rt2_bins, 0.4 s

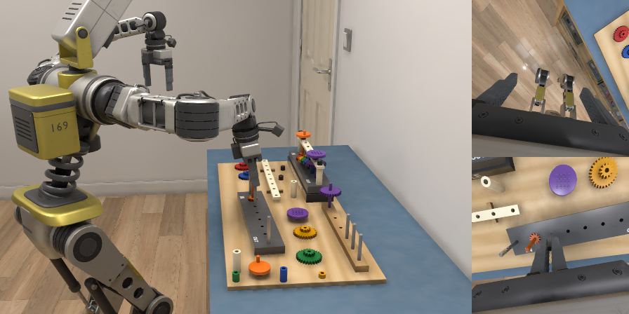R 305 -410 109, 13 -10 -99, -61 -79 0, 6. L 387 116 290, 0 0 -100, 0 -100 0, 110. Base. Camera -598 -1260 610, 66 67 -33, 71 -70 -1

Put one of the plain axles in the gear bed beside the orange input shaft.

0 128 128 120 128 128 128 254 128 128 128 128 128 128 0 128 128 128
